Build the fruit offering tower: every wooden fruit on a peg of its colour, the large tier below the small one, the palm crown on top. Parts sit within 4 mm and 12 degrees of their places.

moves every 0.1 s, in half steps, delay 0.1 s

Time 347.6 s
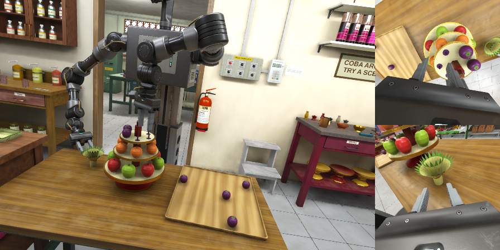C516 R383630514564537433428500431045e328545589 L463570461500600499425500566046e518474444

L614552493e608540501
L614554496e610538507
L614558496
L612560497
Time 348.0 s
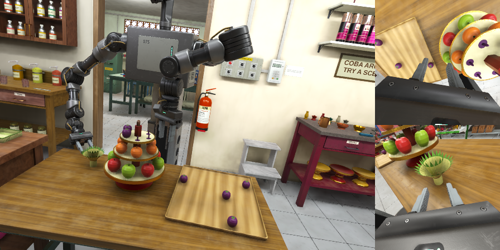C516 R383630514564537433427500431045e328545590 L489580459500600500425500566046e540481444

L611562498
L609560500
L608562501
L608564501e607550556
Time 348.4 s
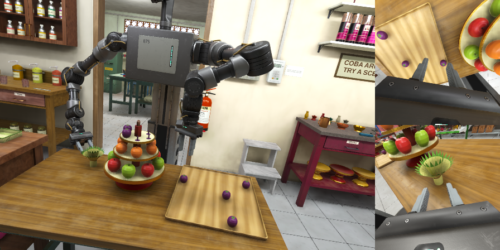C516 R383630514564537433427500431045e328545589 L511592459500600500425500566046e561490449

L608564501e600548563
L608566501
L605566501
L603572502e572540567
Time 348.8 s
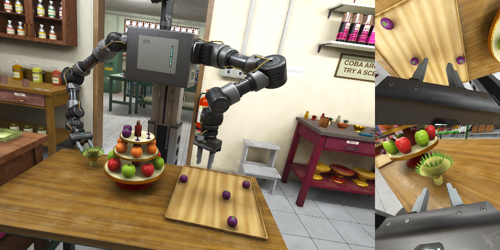C516 R383630514564537433427500431045e328545590 L532605459500600500425500566046e581499461

L601574502
L596576503
L581574500
L557570499
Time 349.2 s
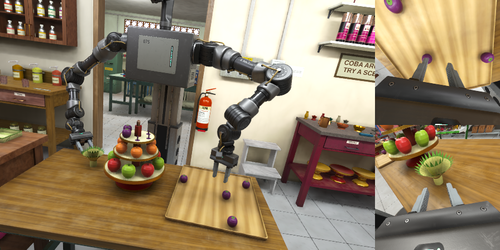C516 R383630514564537433427500431045e328545590 L552620459500600500425500566046e593505472

L531552500
L513526500
hold
hold
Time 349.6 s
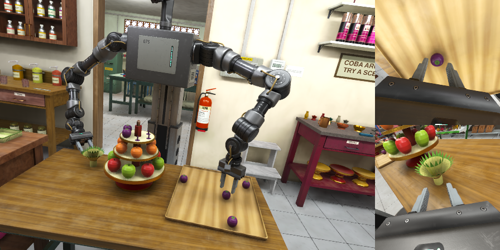C516 R383630514564538433427500431045e328545590 L560630459500600500425500566046e594510475

hold
L500522500
L501542502
L501552502
